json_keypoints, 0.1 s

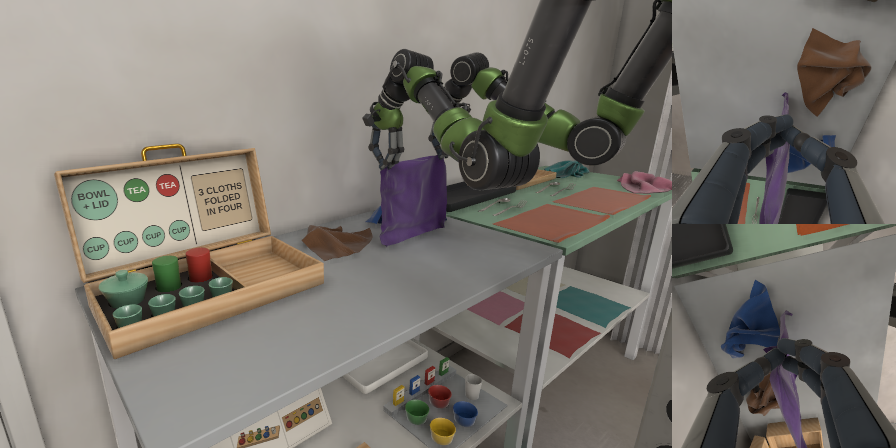R 578 -128 1086, 1 0 -100, -100 8 -1, 0, tips 0 -8 144, 12 2 145, -12 4 146. L 574 100 1086, 0 0 -100, 99 11 0, 0, tips 0 5 144, 12 1 145, -12 -4 146. Base. Camera -204 841 1290, 76 -57 -32, -60 -80 -1
{"right": {"points": [576.7, -127.6, 1206.3, 587.5, -128.5, 1086.4, 567.6, -126.8, 1086.2], "thumb": [0.0, -8.2, 144.1], "index": [11.5, 2.1, 145.4], "middle": [-11.5, 4.2, 146.5]}, "left": {"points": [574.6, 99.7, 1205.9, 584.4, 100.7, 1085.9, 564.6, 98.5, 1085.9], "thumb": [0.0, 4.9, 144.0], "index": [11.5, 1.0, 145.3], "middle": [-11.5, -4.0, 146.4]}, "base": [0.0, 0.0, 0.000]}

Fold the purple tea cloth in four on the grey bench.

{"right": {"points": [560.2, -122.9, 1184.7, 570.8, -123.7, 1064.7, 550.9, -122.2, 1064.6], "thumb": [0.0, 12.4, 132.4], "index": [11.5, -12.7, 136.9], "middle": [-11.5, -14.0, 137.3]}, "left": {"points": [557.9, 105.5, 1185.3, 567.9, 106.4, 1065.3, 548.0, 104.1, 1065.3], "thumb": [0.0, -15.4, 131.7], "index": [11.5, 16.2, 136.2], "middle": [-11.5, 12.9, 137.7]}, "base": [0.0, -0.1, 0.000]}
